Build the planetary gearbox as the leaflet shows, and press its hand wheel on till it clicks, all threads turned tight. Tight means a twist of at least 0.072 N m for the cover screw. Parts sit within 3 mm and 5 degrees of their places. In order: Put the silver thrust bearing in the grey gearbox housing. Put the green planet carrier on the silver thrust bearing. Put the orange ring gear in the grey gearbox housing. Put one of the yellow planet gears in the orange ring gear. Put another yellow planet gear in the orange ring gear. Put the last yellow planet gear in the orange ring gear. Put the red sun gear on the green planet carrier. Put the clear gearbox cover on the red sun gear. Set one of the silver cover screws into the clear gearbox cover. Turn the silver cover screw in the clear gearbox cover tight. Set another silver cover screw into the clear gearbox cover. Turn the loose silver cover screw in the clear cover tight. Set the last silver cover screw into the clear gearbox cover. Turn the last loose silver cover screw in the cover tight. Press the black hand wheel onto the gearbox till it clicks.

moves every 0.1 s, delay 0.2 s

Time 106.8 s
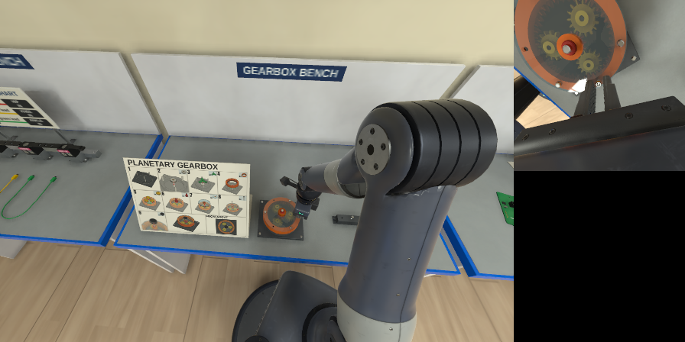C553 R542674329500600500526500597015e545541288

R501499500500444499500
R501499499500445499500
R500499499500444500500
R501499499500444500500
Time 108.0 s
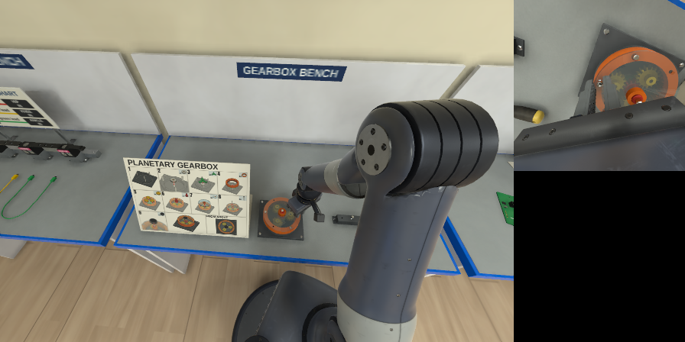C553 R541674329500600500423500436015e545541288

R501499499501444499500
R500499499501444499500
R500499499500445500500
R501500499500445500500
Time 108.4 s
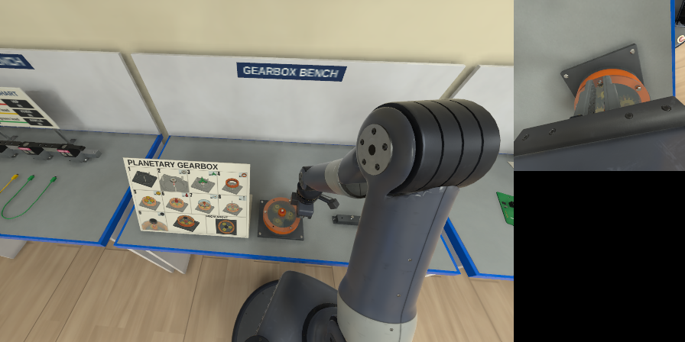C553 R542674329500600500496500400015e545541288

R501500499500445499500
R500499499500445499500
R500499500500450500500
R501499500500459500500
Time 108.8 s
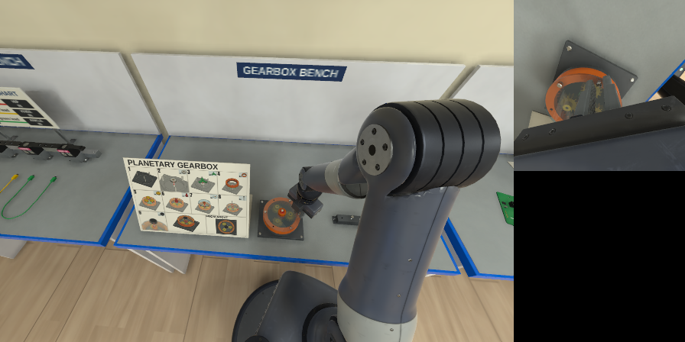C553 R542674329500600500571500430015e545541288

R501499499500475500500
hold
hold
R501500499500500500485
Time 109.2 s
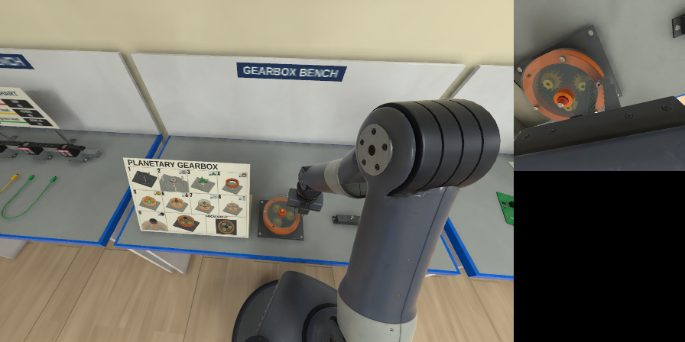C553 R542674329500600500598500482015e545541288

hold
hold
hold
hold
